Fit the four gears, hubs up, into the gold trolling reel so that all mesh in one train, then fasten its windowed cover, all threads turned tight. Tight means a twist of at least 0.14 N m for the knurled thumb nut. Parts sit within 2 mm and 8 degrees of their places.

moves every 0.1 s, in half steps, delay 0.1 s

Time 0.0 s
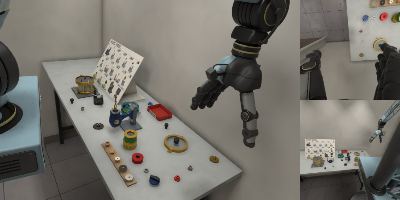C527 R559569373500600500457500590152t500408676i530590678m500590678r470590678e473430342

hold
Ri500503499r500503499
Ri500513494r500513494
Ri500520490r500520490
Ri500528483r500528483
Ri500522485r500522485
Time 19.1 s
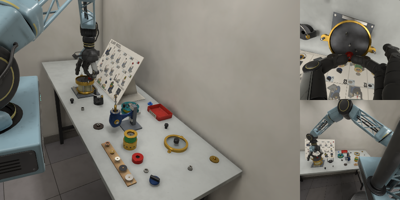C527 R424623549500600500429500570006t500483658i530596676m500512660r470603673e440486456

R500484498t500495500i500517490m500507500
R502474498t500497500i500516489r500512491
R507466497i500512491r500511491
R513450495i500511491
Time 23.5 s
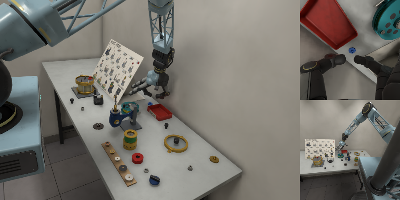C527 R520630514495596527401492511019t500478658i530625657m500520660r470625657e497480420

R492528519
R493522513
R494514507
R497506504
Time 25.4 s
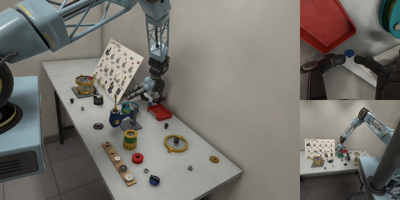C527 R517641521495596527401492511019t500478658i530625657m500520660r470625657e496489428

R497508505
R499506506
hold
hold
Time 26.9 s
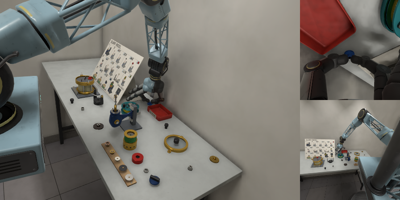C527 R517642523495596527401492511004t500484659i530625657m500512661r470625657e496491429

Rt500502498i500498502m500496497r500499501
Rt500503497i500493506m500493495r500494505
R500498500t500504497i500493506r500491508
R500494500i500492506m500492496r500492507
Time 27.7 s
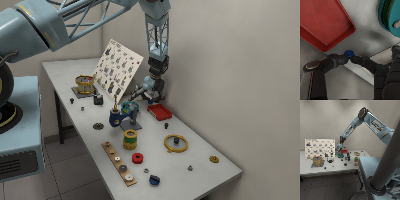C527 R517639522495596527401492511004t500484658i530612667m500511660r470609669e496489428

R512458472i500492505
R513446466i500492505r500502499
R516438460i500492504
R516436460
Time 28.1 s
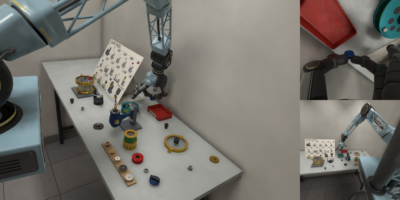C527 R519629515496596527401492511004t500484658i530602673m500511660r470604673e495481423

R513444466i500495502
R512454472
R510470482i500497501
R504486493
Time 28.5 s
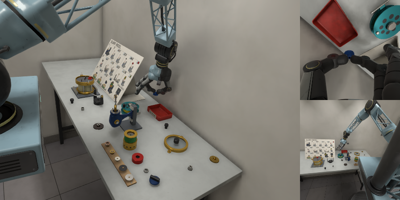C527 R522618509496596527401492511004t500484658i530596675m500511660r470607671e495472414

hold
hold
hold
R500490498
R500480500
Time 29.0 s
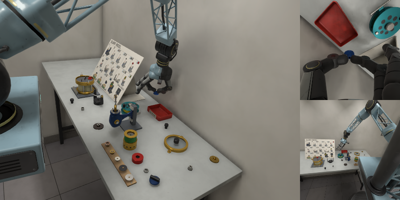C527 R522618508495596527401492511004t500484658i530594676m500511660r470607671e496471413

R500462500
R498448500
R498430500
R493414503
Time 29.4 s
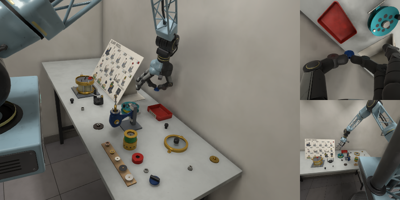C527 R522611508495596527401492511004t500484658i530594676m500511660r470607671e494466410

R478398508
R460390514e447440479
R438398522
R418416530
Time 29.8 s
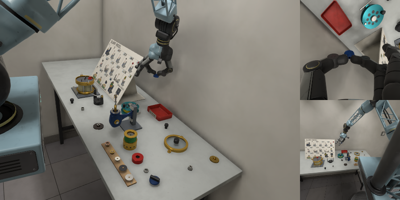C527 R518590510495596527401492511004t500484658i530594676m500511660r470607671e486455405

R401442537
R389464543
R383482543500502500500
R383494543500506500500
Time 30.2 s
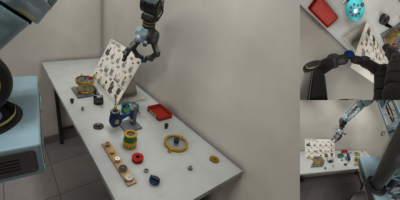C527 R498577517496596527401492511004t500484658i530594676m500511660r470607671e473447406

R381498543500510500500
R379500545498512500500
R381506543498514500500
R381510543498516498500
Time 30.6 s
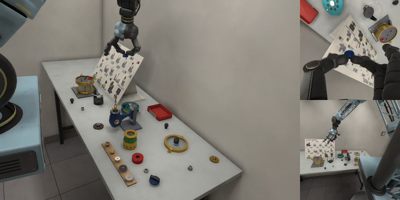C527 R473576527498596527402493517004t500484658i530594676m500511660r470607671e459445414

R383522541500516498500e417508548
R385534542500516500500e418516553
R394552540498518500500e423528558
R401564537498518498500
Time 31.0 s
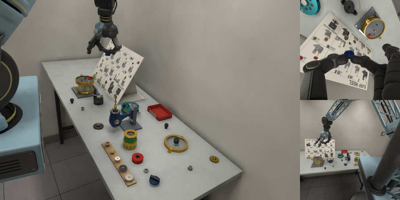C527 R449581536501597526405493529004t500484658i530594676m500511660r470607671e443447424

R408578532500518498500
R416586530500516498500
R432588525500516500500
R445584519500514500500
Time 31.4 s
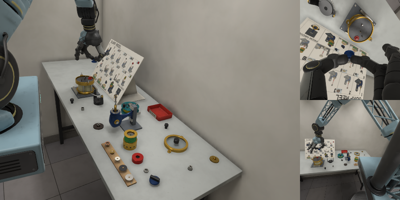C527 R429596543505597524409495542004t500484658i530594676m500511660r470607671e427456437

R458572516500514500500
R465560509500512498500
R474542509500508498500
R483528505
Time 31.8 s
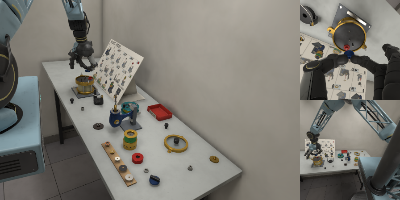C527 R420612547508597523414495551004t500484658i530594676m500511660r470607671e417466447

R493514503
hold
hold
hold
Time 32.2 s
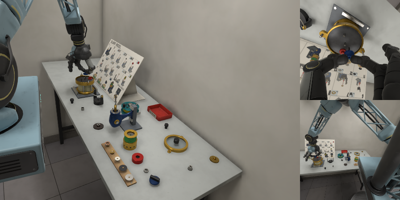C527 R417616548509597523415496552004t500484658i530594676m500511660r470607671e415469449

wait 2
R500502498
R500506498
R498510498
R498512500
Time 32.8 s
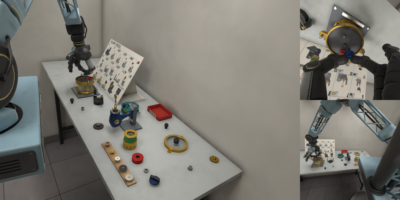C527 R417617548509597523415496552004t500484658i530594676m500511660r470607671e415469449

R500510500
R500510500
R500510500
R500510500
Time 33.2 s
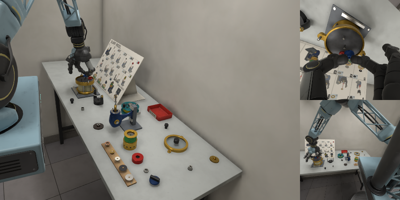C527 R417620548509597523415496552004t500484658i530594676m500511660r470607671e414471450

R500510498
R500512498
R500512498
R500512500
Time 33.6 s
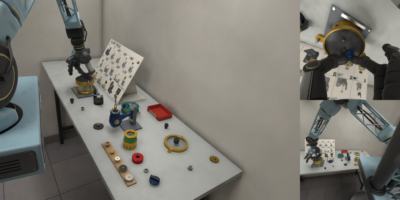C527 R417622548509597523415496552004t500484658i530594676m500511660r470607671e414472451

R500508500
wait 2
Rt500502499m500496498
R500498498t500500501m500499500r500501500
Rt500499500m500501500
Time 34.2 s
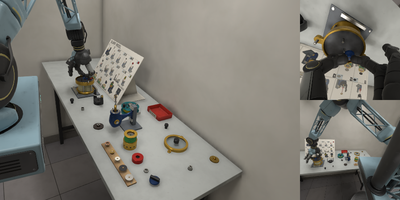C527 R417623548509597523415496552004t500484658i530594676m500511660r470607671e414473452

R500496500
R500496500t500498500m500502500
R500494500t500496500i500513493m500506500r500508495
R500490498t500494500i500517491m500508500r500512491
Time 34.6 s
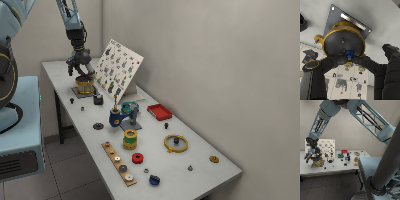C527 R417623548509597523415496552007t500482658i530595676m500512660r470607670e414473451

R502484498t500496500i500522487r500512491
R502476498i500517489r500510492
R505466497i500513490r500507494
R515456489i500508494
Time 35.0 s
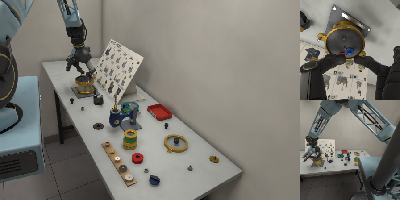C527 R417619548509597523415496552018t500478658i530618662m500519660r470621660e414471450

R530454475
R556466456i500502498r500502498
R577480442500502502500r500501499
R594490429500504502500e550460463
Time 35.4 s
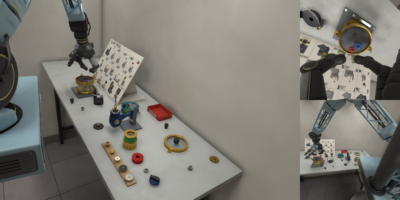C527 R426611541509597523415496552019t500478658i530624658m500520661r470624657e419463444

R602494421498506502500
R605496417498508502500
R608498420498508502500
R606500420498508502500
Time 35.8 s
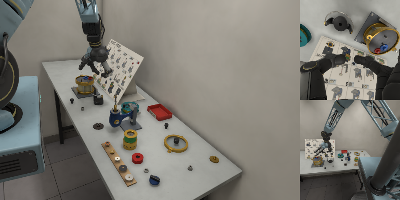C527 R447610525509597522417495556019t500478658i530624657m500520661r470624657e430455436

R604500419496510501500
R606500420496510499500
R606500420498510500500
R605500417498512502500
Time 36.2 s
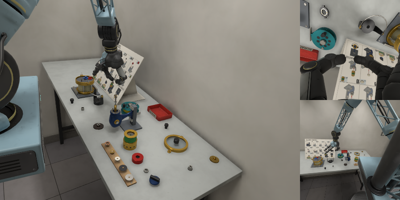C527 R469610508510597520421495561019t500478658i530624657m500520661r470624657e444450428

R606498420498512502500
R606500420498512502500
R604500419498512502500
R604500419498512502500e558494455
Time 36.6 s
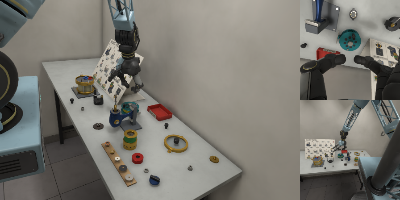C527 R491610491510598518426495568019t500478658i530624657m500520661r470624657e457447418

R606500420498510502500e558496455
R606500420498510502500
R606500420498512502500
R604500419498512502500
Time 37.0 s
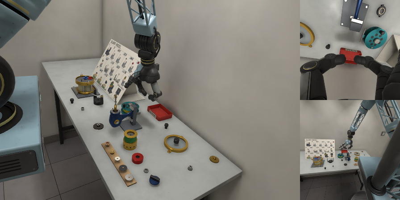C527 R513610473510598516432495573019t500478658i530624657m500520661r470624657e470447408

R604500419498512502500
R606500420498512502500
R606500420498512502500
R606500420500512502500
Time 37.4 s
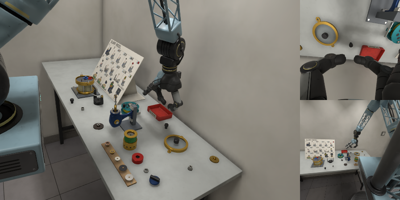C527 R535610456510599514439495579019t500478658i530624657m500520661r470624657e483448396

R604502419500510502500
R606504420498510502500
R604510421498510502500e549526459
R603524423500510502500e553536462
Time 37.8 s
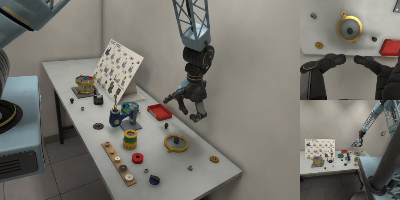C527 R557611439509599512445495583019t500478658i530624657m500520661r470624657e495452384

R599536424500510500500e558544465
R587550432498508500500
R573556443498506500500
R554556458500506500500
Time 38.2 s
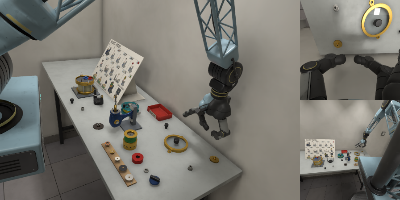C527 R577619424509599511450495587019t500478658i530624657m500520661r470624657e507460377

R541550470
R527540479
R517530487
R507516493
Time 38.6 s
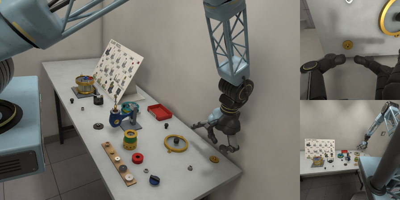C527 R585629418508599511452494588019t500478658i530624657m500520661r470624657e516470373

hold
hold
hold
R498514500
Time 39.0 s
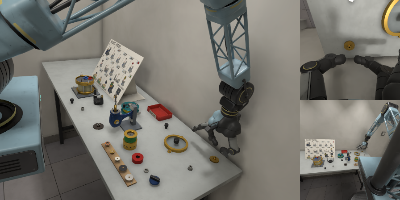C527 R585630417509599511452495588019t500478658i530624657m500520661r470624657e517472373

R496528501
R496540501
R496542501
R498540500
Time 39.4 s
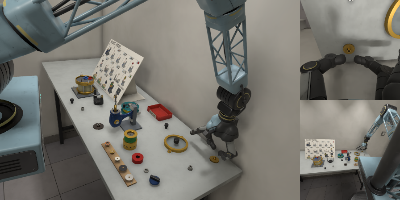C527 R585636418509599511452495588019t500478658i530624657m500520661r470624657e519475374

R498532500
R500520500
R498512500
R500506500
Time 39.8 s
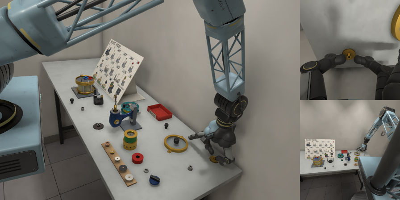C527 R584642418509599511452495588019t500478658i530624657m500520661r470624657e521479375

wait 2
R500500500
Rt500502500m500498500
Rt500506500m500494500
hold
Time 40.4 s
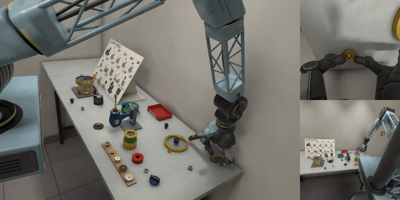C527 R584643418509599511452495588017t500478658i530624657m500519660r470624657e521480376

Rm500494499
Rt500504499m500494499
Rt500504500m500495500
Rt500504499m500495500
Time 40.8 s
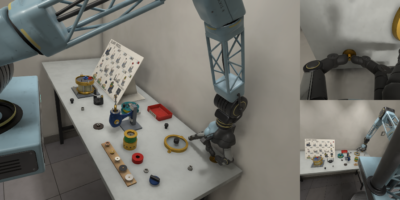C527 R584643418509599511452495588005t500484658i530624657m500512660r470624657e521480376

Rt500500499m500498499
Rt500501498i500496503m500495497r500496503
Rt500503497i500493506m500493495r500493506
R500498500i500492506m500494496r500492506
R500492500t500505497i500492506m500493496r500492506
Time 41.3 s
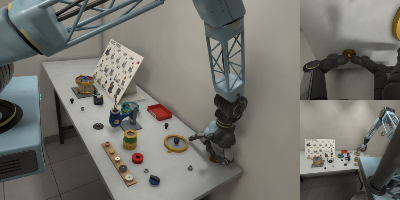C527 R584643418509599511452495588004t500484658i530621660m500511660r470621660e521480376

R500484500i500492506r500492506
R500470500i500492505r500492505
R500462500i500492505r500492505
R500460500i500492505r500492505
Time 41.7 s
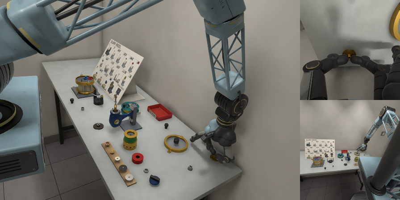C527 R584640418509599511452495588004t500484658i530611667m500511660r470611667e520477375

R500466498i500493504r500492505
R500480500i500493504r500492505
R500492500i500493504r500491504
hold
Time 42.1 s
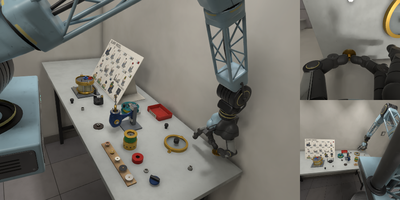C527 R585633417509599511452495588004t500484658i530602672m500511660r470602673e518473374

Ri500494503r500495502
R498498500
R495492503
R491482506
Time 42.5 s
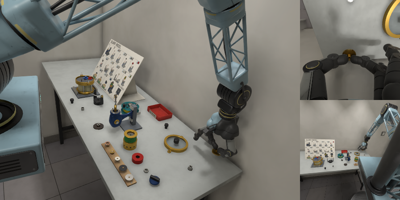C527 R584633418509599511452495588004t500484658i530596676m500511660r470595676e518473374

R483468511
R476456516
R464444527
R448438536
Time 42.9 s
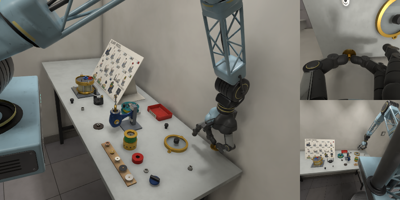C527 R581627420509599511452495588004t500484658i530595676m500511660r470594676e514468374

R428436551e436440534
R410442559498498500500e430442541
R400456569498496502500e432452545
R396472571500496502500
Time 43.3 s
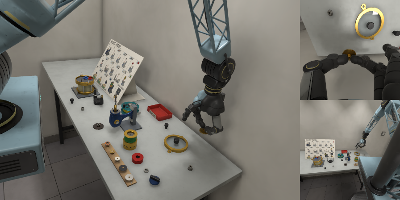C527 R567614430510599511452495587004t500484658i530595676m500511660r470594676e501456380

R395486573500496502500
R393494574
R391498574500496500500
R393500574500494500500
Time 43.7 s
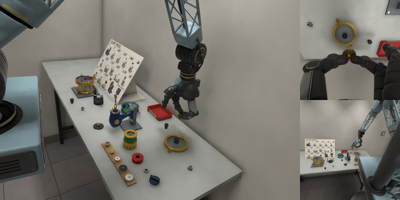C527 R545610445509599511450495586004t500484658i530595676m500511660r470594676e489449390

R393500572500494502500
R393500574500494502500
R393498574500494502500
R391498572500494500500
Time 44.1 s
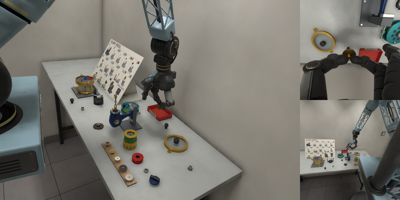C527 R523610461508599511446495584004t500484658i530595676m500511660r470594676e477447401

R393500572500494500500
R393500574
R393500574500494502500e432502553
R393500572500494502500e430504551
